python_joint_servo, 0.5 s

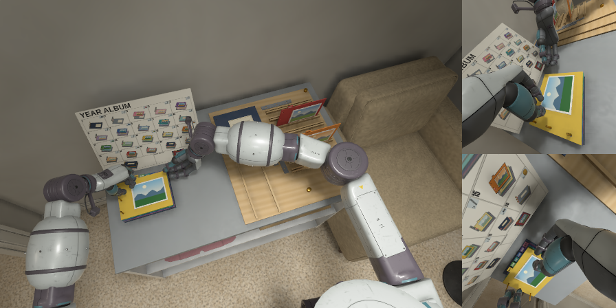R joints 135 -1 -95 69 113 -64 151, 778 380 93, -9 90 -43, 2 -43 -90, 14, tips 22 41 153, 30 75 154, 6 76 155. L joints 133 78 -87 86 115 -70 -43, 739 547 104, 0 0 -100, -66 75 -1, 13, tips 21 -41 154, 30 -74 155, 6 -75 154. Torso joints 240. Base. Camera 320 239 1080, 43 -9 -90, -22 -98 0
right.servo_j([2.363, -0.009, -1.657, 1.204, 1.966, -1.113, 2.633])
right.gripper.move(0.014)
right.move_thumb(0.022, 0.041, 0.153)
right.move_index(0.030, 0.075, 0.154)
right.move_middle(0.006, 0.076, 0.155)
left.servo_j([2.328, 1.367, -1.514, 1.504, 2.009, -1.222, -0.751])
left.gripper.move(0.013)
left.move_thumb(0.021, -0.041, 0.154)
left.move_index(0.030, -0.074, 0.155)
left.move_middle(0.006, -0.075, 0.154)
torso.move(0.240)
base.move(0.000, 0.000, 0.000)

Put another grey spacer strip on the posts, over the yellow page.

right.servo_j([2.438, 0.253, -1.662, 1.514, 1.822, -0.999, 2.548])
right.gripper.move(0.013)
right.move_index(0.030, 0.075, 0.155)
right.move_middle(0.006, 0.075, 0.155)
left.servo_j([2.300, 1.273, -1.511, 1.653, 1.982, -1.152, -0.660])
left.move_thumb(0.021, -0.042, 0.153)
left.move_middle(0.005, -0.074, 0.154)
